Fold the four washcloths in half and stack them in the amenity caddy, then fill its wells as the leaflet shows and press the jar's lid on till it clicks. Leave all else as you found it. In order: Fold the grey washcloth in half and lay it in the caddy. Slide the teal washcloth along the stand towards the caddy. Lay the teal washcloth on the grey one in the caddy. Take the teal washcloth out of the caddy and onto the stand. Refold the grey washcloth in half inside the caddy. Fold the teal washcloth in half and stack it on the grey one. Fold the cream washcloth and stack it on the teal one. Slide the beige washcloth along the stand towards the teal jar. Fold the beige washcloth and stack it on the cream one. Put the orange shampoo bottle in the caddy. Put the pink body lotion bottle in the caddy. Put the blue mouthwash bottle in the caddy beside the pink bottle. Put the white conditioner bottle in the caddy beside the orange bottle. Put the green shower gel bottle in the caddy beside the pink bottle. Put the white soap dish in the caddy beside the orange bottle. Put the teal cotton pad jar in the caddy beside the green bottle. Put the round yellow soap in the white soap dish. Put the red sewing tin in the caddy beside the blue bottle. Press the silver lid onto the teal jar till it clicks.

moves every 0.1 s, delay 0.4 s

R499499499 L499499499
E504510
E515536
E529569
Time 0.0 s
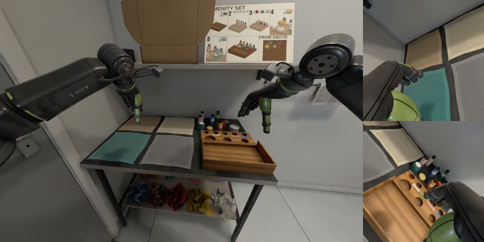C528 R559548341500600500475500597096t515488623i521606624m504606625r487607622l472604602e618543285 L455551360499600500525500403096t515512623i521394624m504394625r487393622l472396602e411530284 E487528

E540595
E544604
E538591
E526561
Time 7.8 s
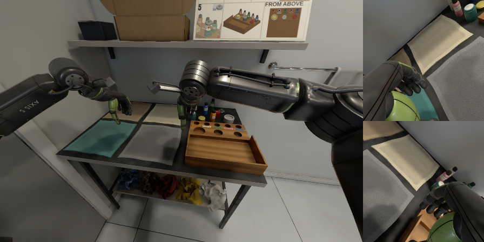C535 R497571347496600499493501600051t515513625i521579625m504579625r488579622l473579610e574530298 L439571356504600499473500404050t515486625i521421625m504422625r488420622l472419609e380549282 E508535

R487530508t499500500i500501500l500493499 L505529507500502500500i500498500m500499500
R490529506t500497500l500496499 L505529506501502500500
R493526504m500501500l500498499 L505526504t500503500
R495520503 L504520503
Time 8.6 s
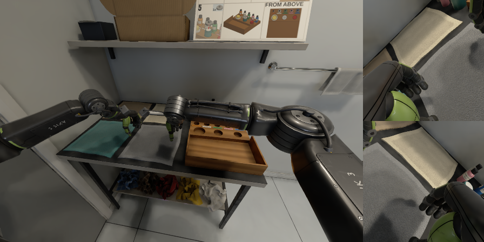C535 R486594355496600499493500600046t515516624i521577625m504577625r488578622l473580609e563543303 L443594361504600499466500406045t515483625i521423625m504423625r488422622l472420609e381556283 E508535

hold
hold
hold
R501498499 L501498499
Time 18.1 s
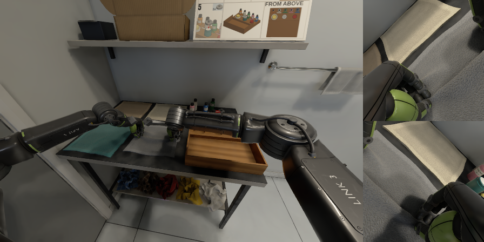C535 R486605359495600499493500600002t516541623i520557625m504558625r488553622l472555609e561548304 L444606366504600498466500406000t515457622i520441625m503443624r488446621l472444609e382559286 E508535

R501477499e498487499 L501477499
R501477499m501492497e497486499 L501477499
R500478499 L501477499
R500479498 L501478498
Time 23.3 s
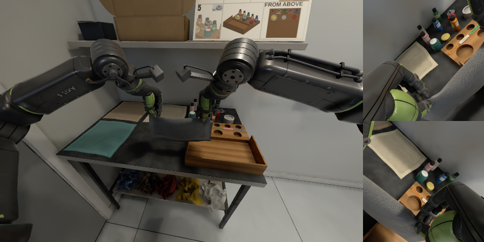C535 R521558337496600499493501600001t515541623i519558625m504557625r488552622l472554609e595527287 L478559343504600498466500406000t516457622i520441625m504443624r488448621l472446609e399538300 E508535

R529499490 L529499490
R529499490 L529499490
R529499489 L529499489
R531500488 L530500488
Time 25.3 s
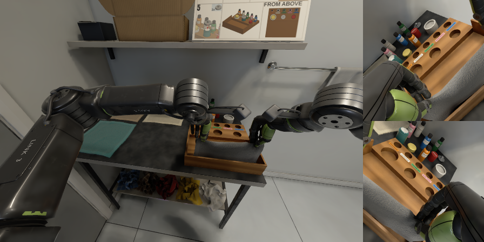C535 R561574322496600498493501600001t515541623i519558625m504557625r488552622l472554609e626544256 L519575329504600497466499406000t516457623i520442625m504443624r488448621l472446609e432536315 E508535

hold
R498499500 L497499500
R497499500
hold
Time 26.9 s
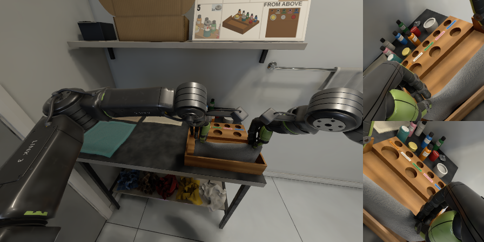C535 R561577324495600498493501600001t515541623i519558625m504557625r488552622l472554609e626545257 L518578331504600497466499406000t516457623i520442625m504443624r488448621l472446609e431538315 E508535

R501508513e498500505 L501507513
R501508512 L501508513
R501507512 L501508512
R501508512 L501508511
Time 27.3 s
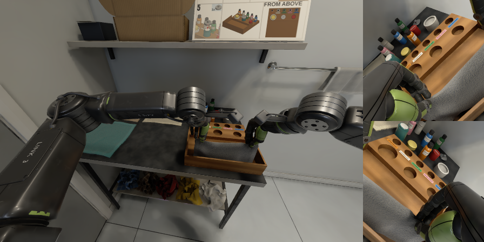C535 R562581329495600498493501600001t515541623i519558625m504557625r488552622l472554609e625546259 L519582336504600497466499406000t516457623i520442625m504443624r488448621l472446609e431540316 E508535

R501508511 L501508512
R501509511 L501509512
R501509511 L500509512
R502509512 L500509511
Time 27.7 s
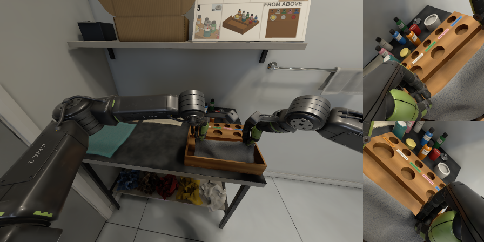C535 R562585335495600498493501600001t515541623i519558625m504557625r488552622l472554609e624547262 L520586341504600497466498406000t516457623i520442625m504443624r488448621l472446609e432543317 E508535

R501509511 L501509511
R501509511 L501509511
R501509511 L501509511
R501510511 L501509511
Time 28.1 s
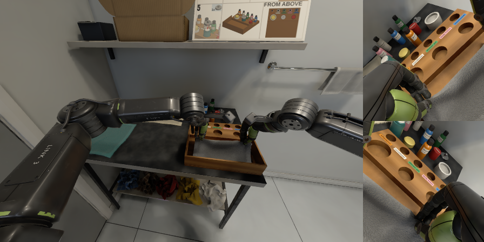C535 R563589341495600498493501600001t515541623i519558625m504557625r488552622l472554609e623549264 L521590347504600497466498406000t516457623i520442625m504443624r488448621l472446609e433546317 E508535

R501509510 L501509511
R501509509 L500509510
R501507508501500499500 L500507508
R500505506 L500505506
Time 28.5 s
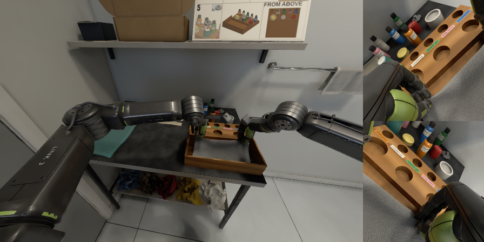C535 R564594346495600498493501600001t515541623i519558625m504557625r488552622l472554609e621551267 L522595352504600497466499406000t516457623i520442625m504443624r488448621l472446609e434548317 E508535

R499503504 L499503504
L499501501
hold
hold
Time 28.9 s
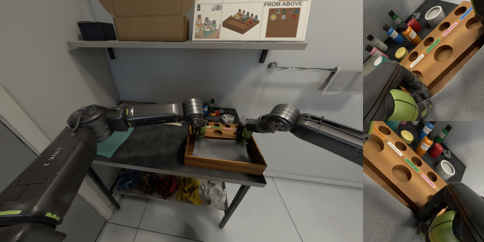C535 R565597349496600499493501600001t515541623i519558625m504557625r488552622l472554609e620553269 L522598356504600497466499406000t516457623i520442625m504443624r488448621l472446609e435551318 E508535

R500497500t503522490i501486494m501495497r500502500l500502501 L499497500t503479490i500514494m500505498r500498500l500498500
R500496500t501504498i502499499m500505500r499512501l498510502 L499496500t501497498i501501498m500495500r500491501l498489501
Rt500483501i502514500m500515500r500522501l498520501 Lt500519502i501487500m500488501r500481501l499481501
Rt499475502i500516500l500521500 Lt499528502i500483500m500484500r500478500l501478500
Rt499473502i500519500m500514500r501510499 Lt499529502i500482501m500486501
Rt499486501i500510500m500509500r500508499l502508499 Lt499515500i500491500m500489500r500491499
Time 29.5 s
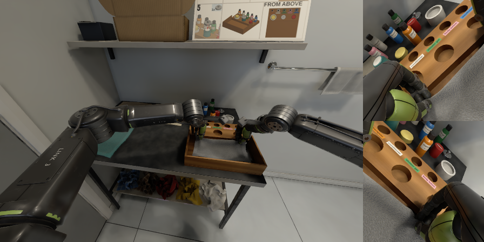C535 R565598350496600499493501600001t516541623i520558625m504557625r488553622l472555609e620553269 L522599357504600497466499406000t516457623i520441625m504443624r488447621l472445610e435551318 E508535

Rt500496500i500504500l501504499 Lt500504500m500494500l500497499
R499498499 L499498500
R499495499 L499495500
R499490499 L499490499
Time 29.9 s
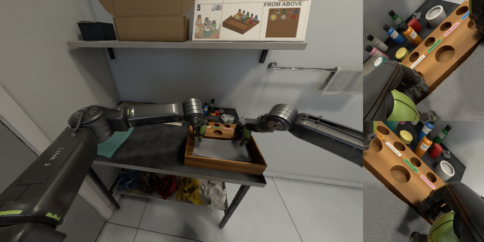C535 R565597350496600499493501600042t515517625i521576625m504573625r488573622l472577610e620553269 L522598357504600497466499406043t515483624i521424625m504427625r488424622l472422610e435551318 E508535

R499485499 L499485498
R498480499e498489502 L499481497
R498476497 L499477496
R498474495 L498474495
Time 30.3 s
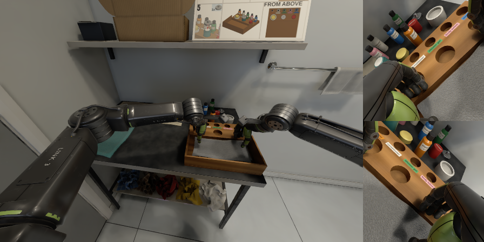C535 R565596350496600499493501600046t515516624i521577625m504577625r487578622l472580609e620552269 L522597357504600497466499406047t515484624i521423625m504422625r488422621l472420609e435550318 E508535

R499476493 L498477494
R499480493 L498481493
R498489496 L499489495
hold
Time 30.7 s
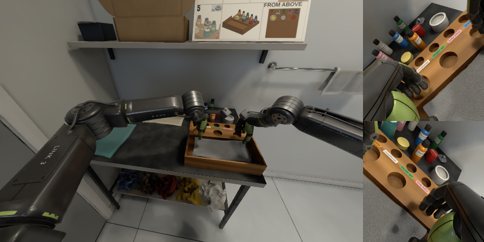C535 R565588349496600499493501600046t515516624i521577625m504577625r487578622l472580609e620548269 L522589356504600497466499406047t515484624i521423625m504422625r488422621l472420609e436545317 E508535

R499499499
hold
L497499499
L490498500501499500500
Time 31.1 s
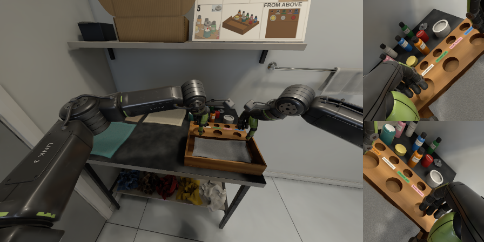C535 R564582348496600499493501600046t515516624i521577625m504577625r487578622l472580609e620547269 L522583354504600497466499406047t515484624i521423625m504422625r488422621l472420609e435542317 E508535

L481498501501497500500
L471498502500495500500
L464498502500494501500
L461498503501493501500
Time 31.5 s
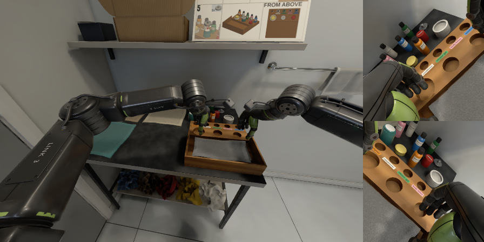C535 R564582347496600499493501600046t515516624i521577625m504577625r487578622l472580609e620546268 L521583354504600498466499406047t515484624i521423625m504422625r488422621l472420609e434542317 E508535

L462499503501493501500
L462499503500493501500
L461499503500492501500
L461499503500492501500
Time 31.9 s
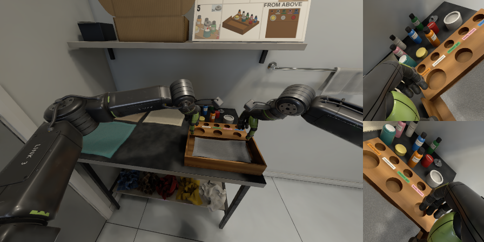C535 R564582347496600499493501600046t515516624i521577625m504577625r487578622l472580609e620546268 L508582355503600499473500404047t515484624i521423625m504422625r488422621l472420609e423542314 E508535

L462499503500492501500
L462500503500492500500
L461501503500492500500
L461503503500491501500
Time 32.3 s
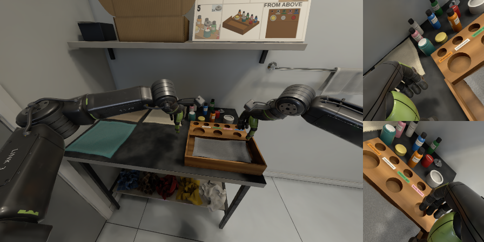C535 R565582347496600499493501600046t515516624i521577625m504577625r487578622l472580609e620547268 L492583357502600500484500401047t515484624i521423625m504422625r488422621l472420609e411543310 E508535

L461504504500490501500
L462505503500490501500
L461505503500491501500
L462506503500491500500
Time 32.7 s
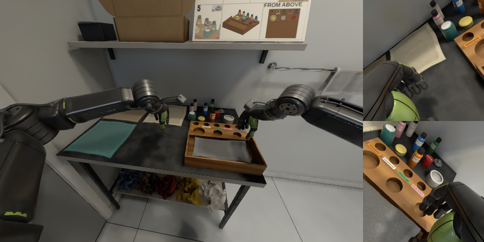C535 R565582347496600499493501600046t515516624i521577625m504577625r487578622l472580609e620547268 L476583358502600500497500400047t515484624i521423625m504422625r488422621l472420609e401544304 E508535

L462507503500490500500
L463508503500491501500
L463508503500491501500
L464509503500491500500
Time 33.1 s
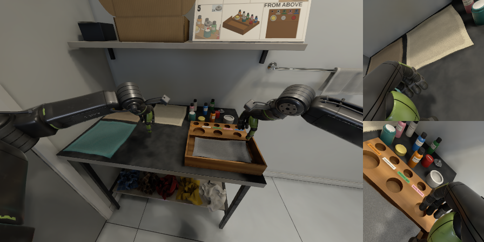C535 R565582347496600499493501600046t515516624i521577625m504577625r487578622l472580609e620547268 L459585360501600500511500401047t515484624i521423625m504422625r488422621l472420609e392547297 E508535

L465510503500492500500
L466510504500493500500
L467511504500493500500
L465515503500493500500
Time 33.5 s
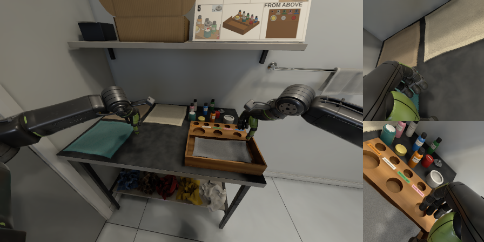C535 R565582348496600499493501600046t515516624i521577625m504577625r487578622l472580609e620547268 L443589361500600500525500403047t515484624i521423625m504422625r488422621l472420609e386549291 E508535

L466519503500493501500
L475521502500495501500
L487520501e497503494
L495515500e498501497
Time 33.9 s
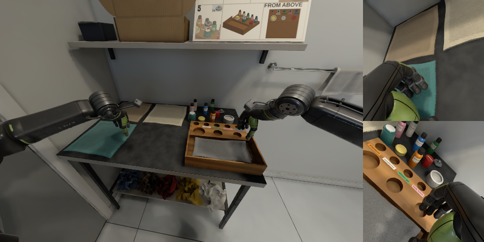C535 R565582348496600499493501600046t515516624i521577625m504577625r487578622l472580609e620547268 L428595363501600500535500406047t515484624i521423625m504422625r488422621l472420609e381552284 E508535

L500509500
L501506500
L501505499
hold
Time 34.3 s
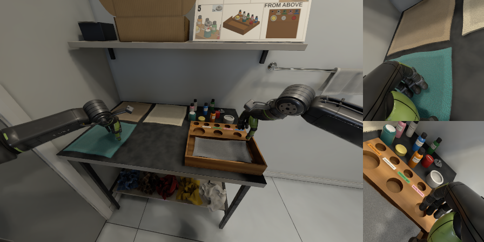C535 R565581348496600499493501600046t515516624i521577625m504577625r487578622l472580609e620546268 L419604364500600499540500409047t515484624i521423625m504422625r488422621l472420609e379553282 E508535

hold
L504500498
L509500498
L515500497m500501501
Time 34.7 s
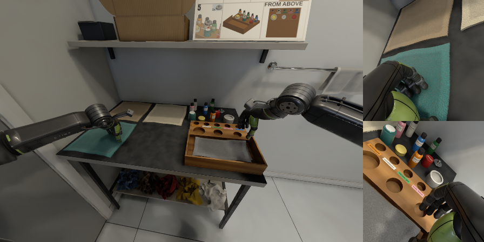C535 R565581348496600499493501600046t515516624i521577625m504577625r487578622l472580609e620546269 L419606364500600500540500409047t515484624i521423625m504422625r488422621l472420609e379554282 E508535

L519500496
L520500496
L521500496t502501500i500501500
L521501496500500499500m501502500
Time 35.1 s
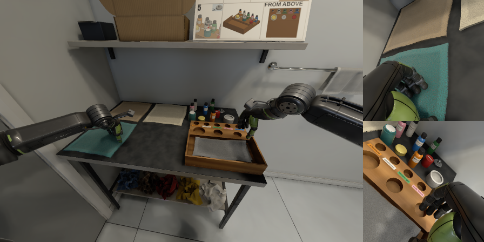C535 R565581348496600499493501600046t515516624i521577625m504577625r487578622l472580609e620546269 L421606364500600500540500409046t514483624i521422625m504422625r488422621l472420609e380554283 E508535

L521500496
L520500496
L520501496t499500500
L518500496i500501500m501502499
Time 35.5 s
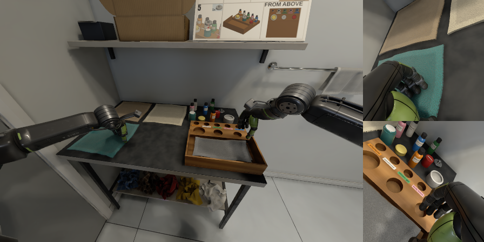C535 R565581348496600499493501600046t515516624i521577625m504577625r487578622l472580609e620546269 L428606363500600500541500409047t515484624i521422625m503422626r488422621l472420609e383554287 E508535

L517500496
L513500497
L509500498i501502501
L506500498
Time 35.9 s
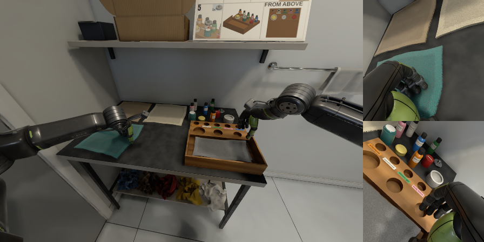C535 R565581348496600499493501600046t515516624i521577625m504577625r487578622l472580609e620546269 L436606362500600501541501409047t515484624i521422625m504422626r488422621l472420609e386554291 E508535

hold
hold
hold
L501495499499503500500t500501500i501500499m500499500r500499500l500499500
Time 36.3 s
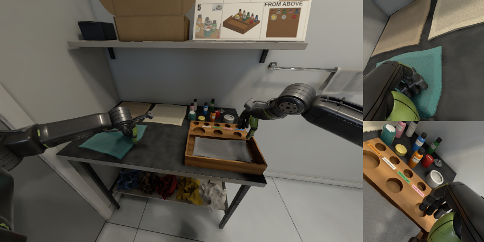C535 R565581348496600499493501600046t515516624i521577625m504577625r487578622l472580609e620546269 L440606361500600501541501409046t515484624i521423626m504423625r488422621l472420609e387554293 E508535

L500490499500506500500t500504500i501496499m500495500r500495500l500496500
L498489500500510500500i500495499
L496491499500512500500t500505500i499494500m500495500r500495500l500495500
L495495499500513500500t500506500i499494500m500494500r500495500l501496500
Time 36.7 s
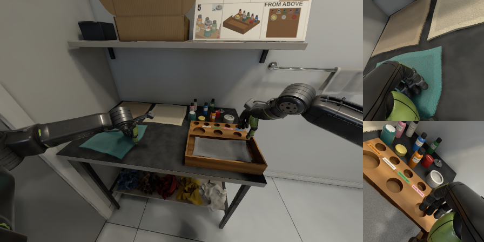C535 R565581348496600499493501600046t515516624i521577625m504577625r487578622l472580609e620546269 L441606361500600500540500408046t515484624i521423626m505423625r488422621l472420609e387554293 E508535

L495496500500514500500l500496500
L496497500500514499500t500509500i500492500m500491500r500492500l500493499
L496497500501514499500t500505500i500495500m500495500r500495500l501498500
L496498499501515500500t500511500i500489500m500489500r500489500l501492497
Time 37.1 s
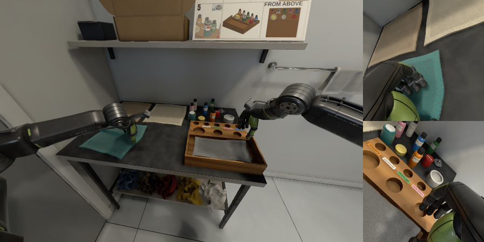C535 R565581348496600499493501600046t515516624i521577625m504577625r487578622l472580609e620546268 L439602361500600500524500403058t515489624i521416625m504417625r488416621l472414609e384553289 E508535

L496498499500515500500t500505500i500495500m500495500r500495500l500495498
L497498500500514500500t501512499i500488499m500488500r500488500l500492496
L497499500500512500500t500506500i500495500m500495500r500494500l499494497
L498499499500509500500t500509498i500494499m500491500r500491500l500493496
